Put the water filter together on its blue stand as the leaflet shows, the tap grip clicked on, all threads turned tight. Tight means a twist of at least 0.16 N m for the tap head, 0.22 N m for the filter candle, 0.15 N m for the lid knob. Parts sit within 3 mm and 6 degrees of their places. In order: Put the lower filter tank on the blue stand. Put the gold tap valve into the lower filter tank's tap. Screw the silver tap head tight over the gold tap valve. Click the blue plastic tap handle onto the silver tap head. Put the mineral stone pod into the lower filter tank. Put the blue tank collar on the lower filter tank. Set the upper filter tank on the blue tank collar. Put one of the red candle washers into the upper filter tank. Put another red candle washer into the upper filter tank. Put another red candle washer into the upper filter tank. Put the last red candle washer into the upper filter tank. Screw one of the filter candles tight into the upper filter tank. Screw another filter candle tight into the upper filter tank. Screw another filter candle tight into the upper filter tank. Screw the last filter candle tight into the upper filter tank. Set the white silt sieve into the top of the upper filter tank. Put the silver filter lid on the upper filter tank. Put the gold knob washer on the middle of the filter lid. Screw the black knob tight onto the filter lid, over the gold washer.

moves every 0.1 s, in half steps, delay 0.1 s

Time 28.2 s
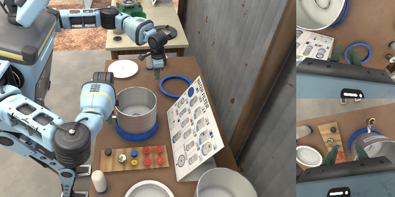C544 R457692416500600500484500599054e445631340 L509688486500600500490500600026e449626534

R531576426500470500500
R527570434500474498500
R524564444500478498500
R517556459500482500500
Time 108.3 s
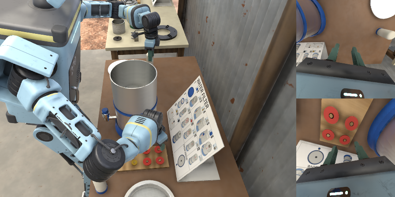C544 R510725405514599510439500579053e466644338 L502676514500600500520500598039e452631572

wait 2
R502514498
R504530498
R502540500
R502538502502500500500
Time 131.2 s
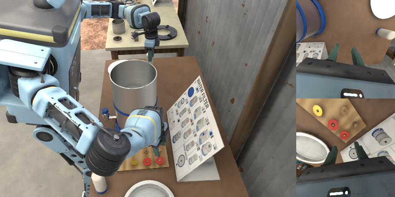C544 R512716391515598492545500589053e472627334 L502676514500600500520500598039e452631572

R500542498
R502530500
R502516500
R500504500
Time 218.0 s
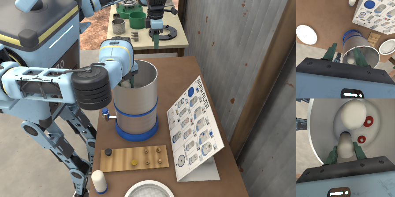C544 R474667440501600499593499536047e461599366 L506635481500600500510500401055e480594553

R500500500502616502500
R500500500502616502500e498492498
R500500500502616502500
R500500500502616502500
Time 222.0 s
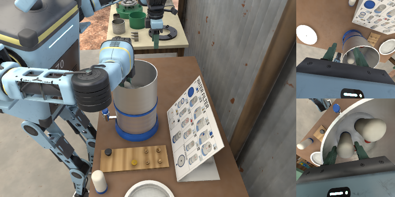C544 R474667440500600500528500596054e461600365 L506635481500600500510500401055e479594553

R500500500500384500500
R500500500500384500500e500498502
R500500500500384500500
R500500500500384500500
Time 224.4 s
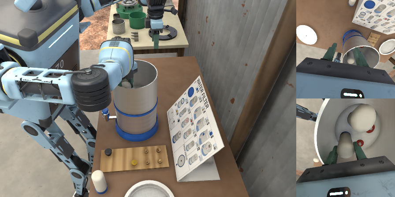C544 R474667440501600500581499559047e461600365 L506635481500600500510500401055e479594553

R500500500500610504500e500492502
R500500500500610504500
R500500500500610502500
R500500500500608502500
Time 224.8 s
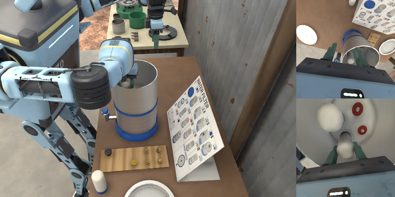C544 R474667440502600499598498481047e461598366 L506635481500600500510500401055e479594553

R500500500500610502500
R500500500502610502500
R500500500502610502500e500492498
R500500500502610502500
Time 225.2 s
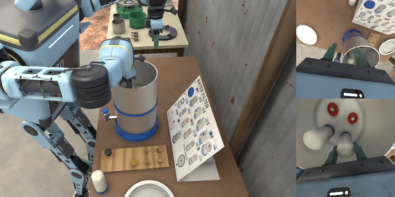C544 R474667440501600499561498421047e461598366 L506635481500600500510500401055e479594553

R500500500502608502500
R500504500502608502500
R500508500502610502500
R500510500502594502500
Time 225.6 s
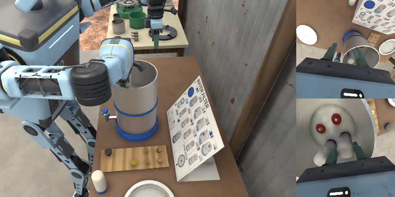C544 R474667440501600499473499404047e461596367 L506635481500600500510499401055e479594553

R500510500502572502500
R500510500502554500500
R500510500502542500500
R500510500502526500500e500498498
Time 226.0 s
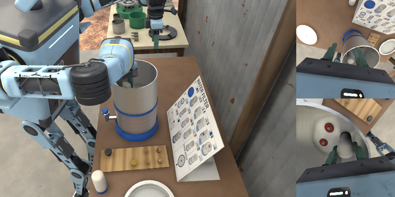C544 R474668440501600499429500429047e461596367 L506635481500600500510500401055e479594553

R500510500502512500500
hold
hold
R500504500502502500500
R500500500502500500500
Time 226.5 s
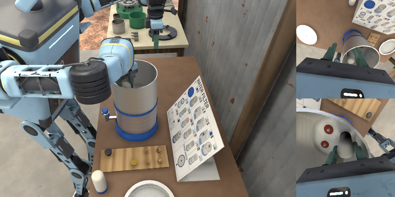C544 R474668440501600499424500434047e461595367 L506635481500600500510500401055e480595553

hold
R500500500502500500510
R500500500502500500507
hold
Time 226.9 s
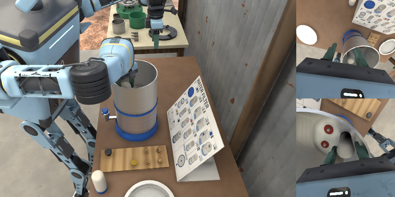C544 R474667440501600499424500435057e461595367 L506635481500600500510500401055e480595553

hold
hold
hold
R500474500
R500446500
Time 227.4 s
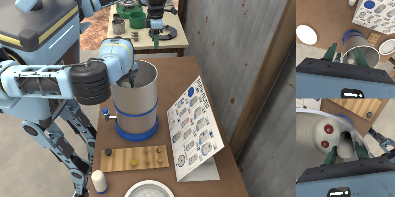C544 R474667440501600500424500435054e461595366 L506635481500600500510500401055e480594553

R500416498500498500500
R497402488498494500514
R487420461500482500500
R477450429500468500500
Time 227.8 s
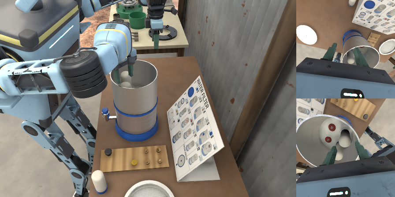C544 R473648438501600500427501432065e459586364 L506635481500600499510499401055e480594553

R472478410500460500500
R469494404500456502500
R469510406500456502500
R470520410500456500500
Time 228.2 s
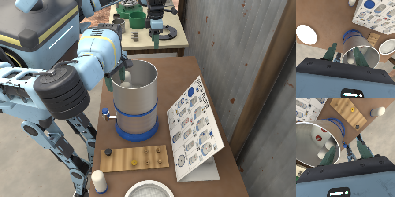C544 R468644421501600500447501415068e451585346 L506635481500600500510500401055e480595553

R472542414500460500500e448530421
R472564420498462500500e451538433
R475574424498464500500e449546437
R475576426500466500500e444548440
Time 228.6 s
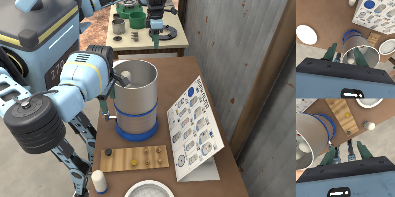C544 R461655400501600500479500402068e440592329 L506635481500600499510499401055e479594553

R475578428500466500500e440546442
R475578428500466500500e436544448
R475578426500466500500e431540453
R477576427500466500500
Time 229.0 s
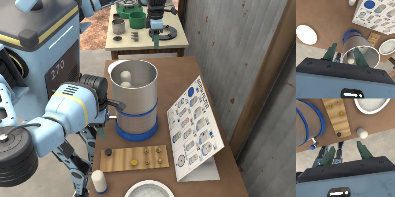C544 R456670386500600500502500400068e427602316 L506635481500600499510499401055e479594553

R477574429500466500500
R477574429500466500500
R480568437500470498500
R484560447500476498500
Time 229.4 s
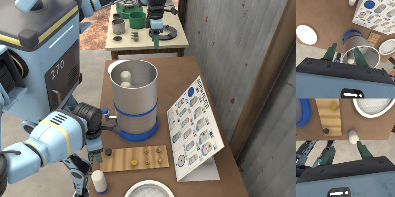C544 R450689368500600500530500405068e411610308 L506635481500600499510499401055e479594553

R487554461500482500500
R490548473500488500500
R495538484500492500500e498506500
R497526492
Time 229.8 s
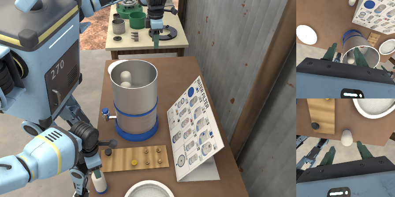C544 R447700360500600500542500409068e403614305 L506635481500600500510500401055e479594553

R500512498500498500500
R500504498
hold
hold
hold
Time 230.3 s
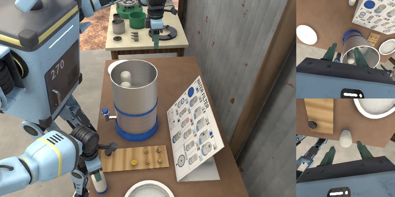C544 R447703360500600500543500410068e404614306 L506635481500600500510500401055e479594553

R502522500498500498500
R504544498
R502556500
R502556500
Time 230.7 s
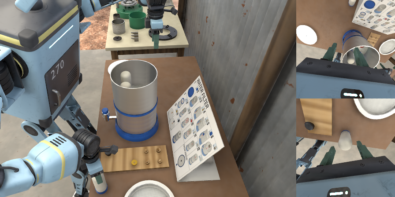C544 R448709359500600499543499410068e405616306 L506635481500600500510500401055e479594553

R500546500
R498532500
R498516500
hold
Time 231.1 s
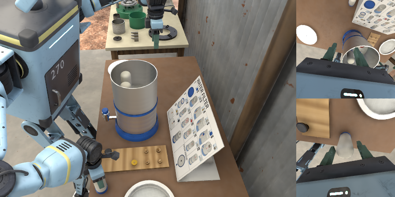C544 R448718359500600499543499410068e408621308 L506635481500600500510500401055e479594553

hold
R500500500500500500460
R500500500500500500460
R500500500500500500460
R500500500500500500460
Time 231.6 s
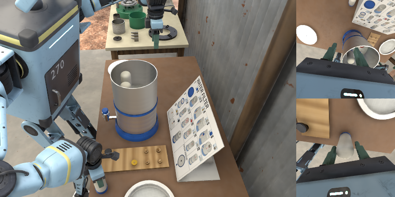C544 R448718359500600499543499410050e408622308 L506635481500600500510500401055e479594553

R500500500500500500490
R500500500500500500490
R500500500500500500490
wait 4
R502474500 L503512518500492500500
R502446502500498500500e491470491 L507528540500482500500
R509418513500490500500e497460492 L510542561500472500500
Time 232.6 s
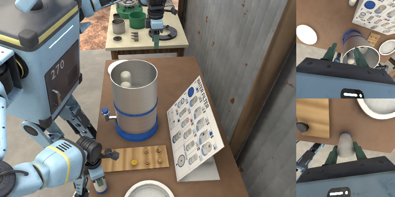C544 R448716359500600499543499410047e408621308 L506636482500600500513500401055e479595554

R516402527500482500500e506458498 L513552575500464500500
R523400540500472500500e525460506 L513554577500464500500
R528408550500466500500e541462513 L515550571500466500500
R530414554500462502500e552462520 L512544559502472500500
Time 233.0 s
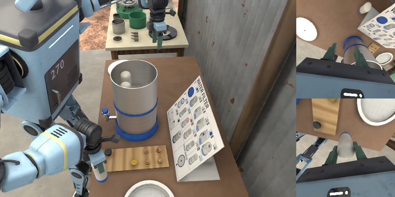C544 R451696365501600500555499416047e409612307 L509646497500600499536499407055e471600565

R532412554500462500500e552458524 L509528541502480500500
R530412556500462500500e552456526 L503514520500490500500
R530414554500462500500e552456530
R532412554502462500500e548452533
